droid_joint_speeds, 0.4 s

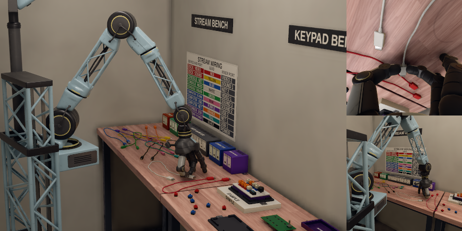R joints 34 27 -5 124 1 23 -63, 496 -349 17, 7 -9 -99, 91 41 2, 11, tips 0 -20 158, 30 97 174, 0 14 160, -30 97 176. Torso joints 469. Base. Camera -902 -2157 818, 57 79 -23, 81 -59 1

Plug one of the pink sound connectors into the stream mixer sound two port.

[0.01, 0.00, 0.00, 0.01, 0.00, 0.00, 0.00, 0.91, 0.000, -0.029, 0.013, 0.000, 0.000, 0.000, 0.000, 0.039, 0.021, 0.000, 0.000, 0.000, -0.001, 0.000, 0.000, 0.000]
